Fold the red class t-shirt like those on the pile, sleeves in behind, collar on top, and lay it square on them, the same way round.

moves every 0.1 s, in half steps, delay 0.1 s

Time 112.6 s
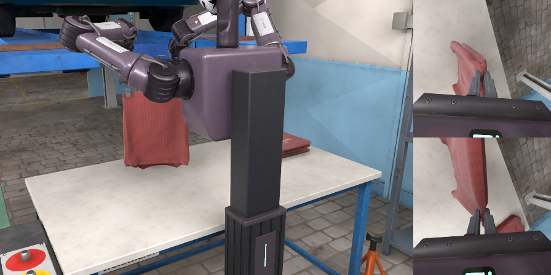C518 R472587660495593537487462592007e546494635 L419587652495592538487462591006e402520555

R511494559511476502500 L519494512510476504500
R511494559511476502500 L522494515510476504500
R511494559510476504500e535516527 L523494516509476502500
R508496559510474504500e539524538 L523496516509476502500
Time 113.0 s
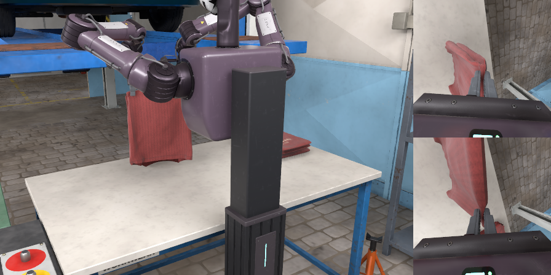C518 R474586673486589543471455584007e554496639 L423586656486589543471455584006e404518558

R508496559510474504500e537524534 L525496517510476504500
R507496558509476505500e537526531 L525496517509476505500
R505496554507478504500e537532534 L523496516509478505500
R502496548507480504500e533536535 L522496515507480504500
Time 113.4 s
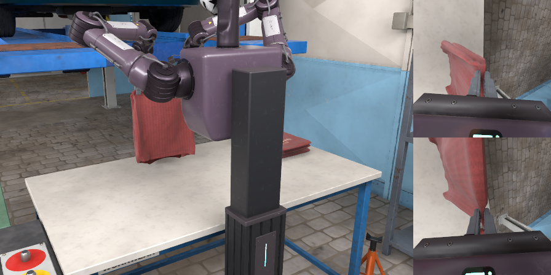C518 R475586685476586545459449576007e563501646 L427586659476586545459449576006e409516565

R502496542507482504500e530536533 L520496513506480503500e533482535
R503498538507484504500e525530523 L519496512506482503500e535478532
R503498532506486503500e522526520 L517498511506486505500e534482528
R501496525504488504500e518526519 L515498508504488504500e527490527
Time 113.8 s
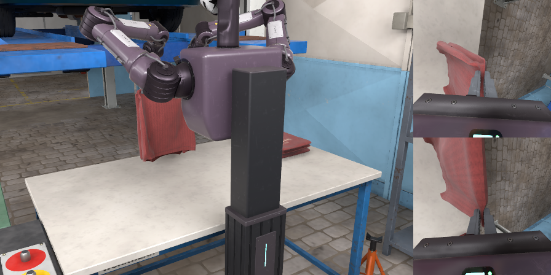C518 R475586695468583545451445567007e569508652 L432586663468583545451445567006e416512572

R500496521504490504500e515524516 L512498505503490503500e522496523
R498498517503492503500 L509498502503492503500e521496519
R498498511501494501500 L506498503501494501500e519492515
R499498504501496501500
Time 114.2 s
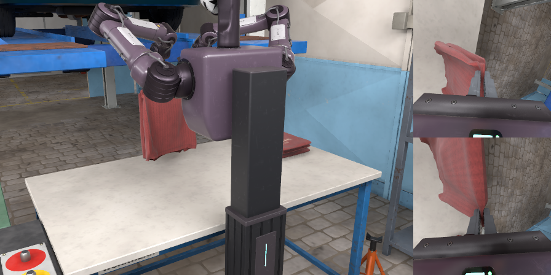C518 R475585700463582544447442562007e572511654 L434586665462582544447442562006e420510575

R501498499
hold
hold
hold
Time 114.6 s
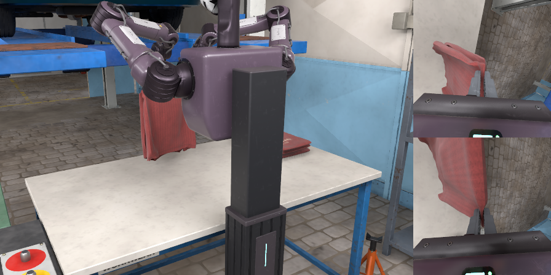C518 R475586700462581544447442562007e573511654 L434586665463582544447442562006e421510576

hold
R498496496 L498498496501498501500
hold
hold
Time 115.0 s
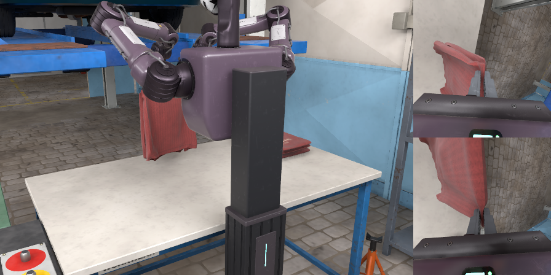C518 R475585700462581544447442562007e573511654 L434586665462581544447442561006e421510576

hold
R500498497
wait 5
R501494496 L500496497
R500484497e493488502 L500484497e499488501
R500466497e493470502 L500466497e499470501
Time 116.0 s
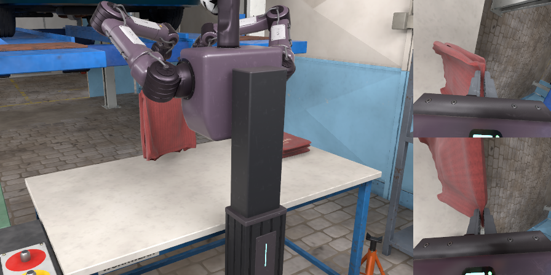C518 R475584700462581544447442562007e573510654 L434584665462581544447442562006e421509575

R501454496e493460502 L500454494e499460501
R501448496e494458500 L500448494e500458500
R501450496e494460500 L501450496e501460501
R500456497e493462502 L500456497e500462503
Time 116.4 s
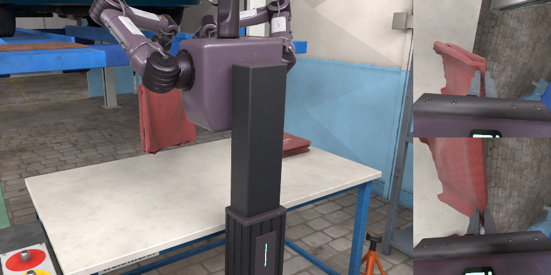C518 R475573700462581544447442562007e573500653 L434573665462581544447442561006e421499575

R500468497e493466505 L500468497e499466507
R500484497e492478506 Le499480507
hold
L500498497
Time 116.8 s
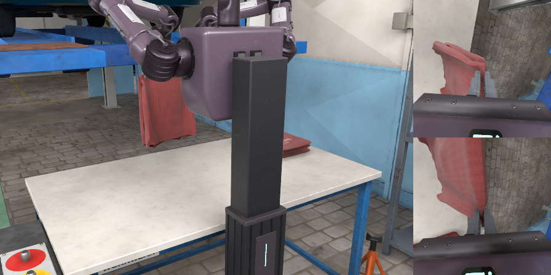C518 R475570700462582544447442562007e572495654 L434570665462581544447442562006e421494576

hold
hold
hold
hold
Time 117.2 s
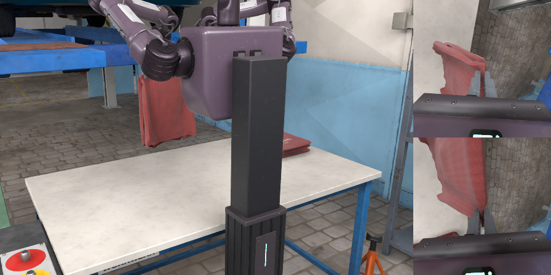C518 R475569700462581544447442562007e573495654 L434569665462581544447442561006e421494575

hold
hold
B500498499
B501494498
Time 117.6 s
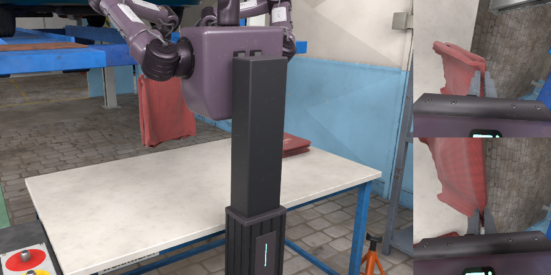C518 R475569700462581544447442562007e573495654 L434570665462581544447442562006e421494576

B501487497
L506498500500500500500 B502479496
B502472494
B503467492
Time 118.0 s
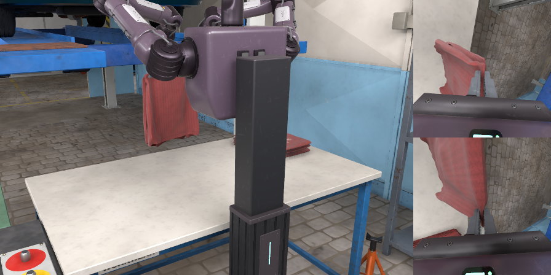C518 R485569707463581545448442563007e581495658 L444570672463581545448442562006e428494582

B503461490
B503455489
B504451488
B504448488
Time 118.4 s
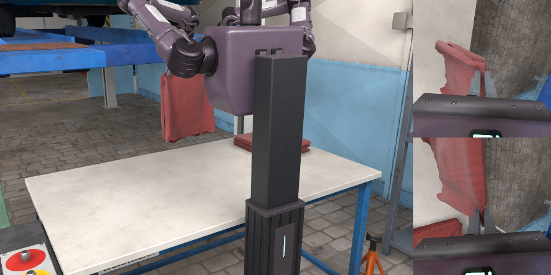C518 R505569718464581546450442564007e601495667 L462570685464581546450442564006e445494596

B504445487
B504442486
B505440485
B505440486
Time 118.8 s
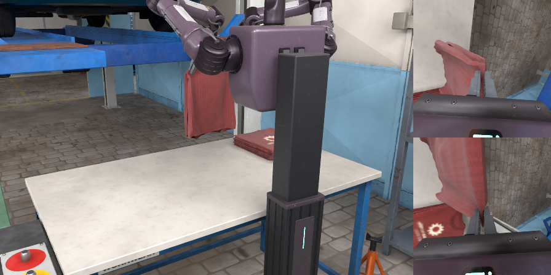C518 R537569735466581547453442567007e627495678 L493569704466581548453442566006e468494614

B504440486
B504441486
B504443486
B504446487
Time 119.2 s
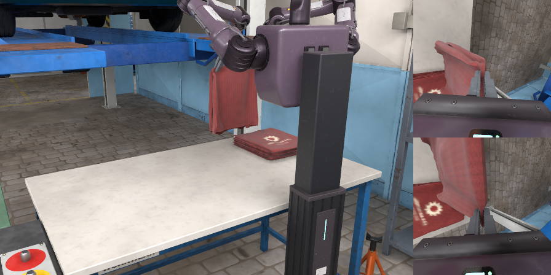C518 R567569749468581549456442569007e654495688 L522569720468581549456442568006e493494631

B504449488
B504453489
B503459490
B503464491
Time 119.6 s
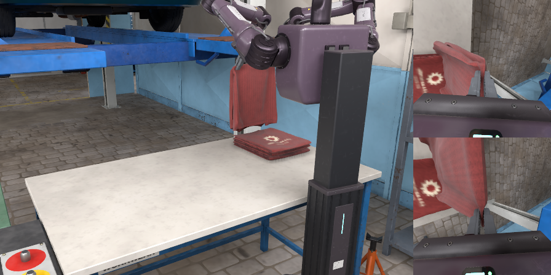C518 R591569760470581550458442570007e676495696 L544570732470581550458442570006e513494644

B503470493
B502476494
B501483496
B501490498
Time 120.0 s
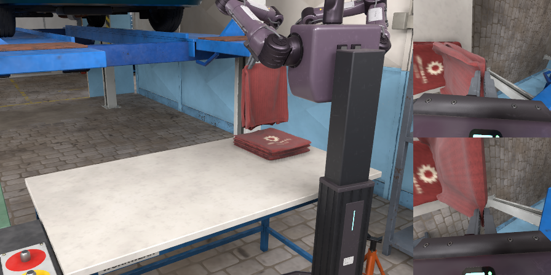C518 R601569764471581550459442571007e688495699 L554570737471581550459442570006e524494651

hold
hold
hold
hold
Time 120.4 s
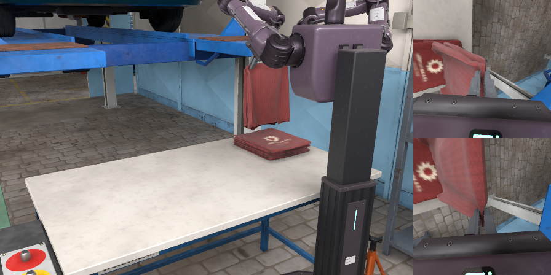C518 R601569764471581550459442570007e689495700 L554569737471581550459442570006e525494651

hold
hold
hold
hold
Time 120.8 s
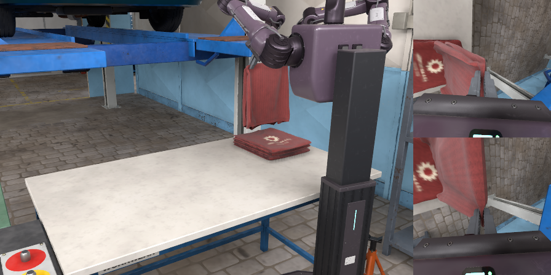C518 R602569764471581550459442571007e689495700 L555569737471581550459442570006e525494651

hold
hold
R498498496 L498498496
hold
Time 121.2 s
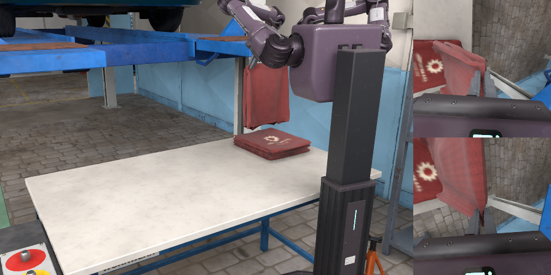C518 R601569764471581550459442571007e689495700 L555569737471581550459442570006e525494651

hold
hold
hold
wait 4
R499498502502500501500 L497498501502500501500
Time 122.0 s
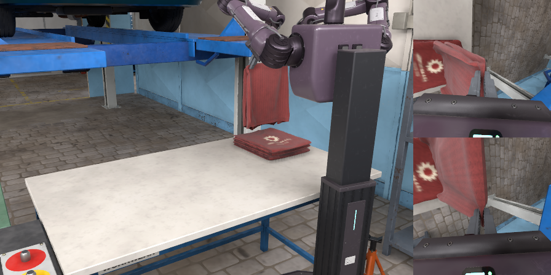C518 R601569764471581550459442571007e689495700 L555569737471581550459442570006e525494651

R495498509 L494498506
R492500514503500502500 L493498512503500502500
R490500517505498503500 L490498517
R489498521505498503500 L487498520505498503500
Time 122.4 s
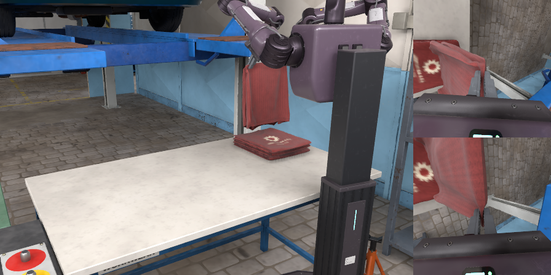C518 R600570767469580552460440569007e688496701 L553569740470580552460440569006e525494652

R488498523505498503500 L486500522505498503500
R484500526506498501500 L487500525505500503500
R481500531508500502500 L485500528507500504500
R479500534509500505500 L481502531509498505500
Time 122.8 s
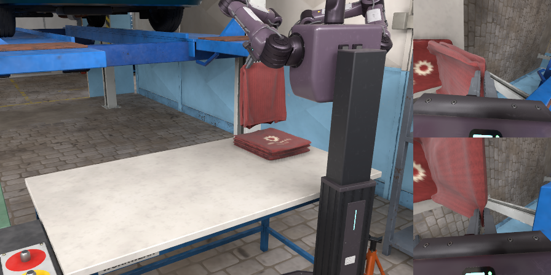C518 R596570775467576555461436566007e684498703 L550570748467577555461436566006e527496654

R480502537509498505500e484530523 L479502534510498504500
R480504540509498505500e481532523 L479502539510498504500
R479504541509500505500e474526519 L478504540509498505500
R478504540509498505500e471520517 L479506539509500505500
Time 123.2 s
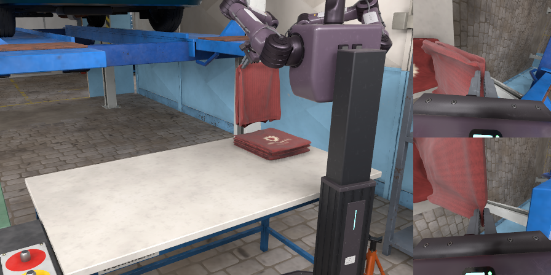C518 R592571784464573559462431562007e681503707 L545571756464573559462431562006e528499658

R475504541509498505500 L477504537509500505500
R475506541510500506500 L477506537510500506500
R475510541510500506500 L476510539510498506500e517520522
R475512544510498506500 L475512541510498506500e517522522
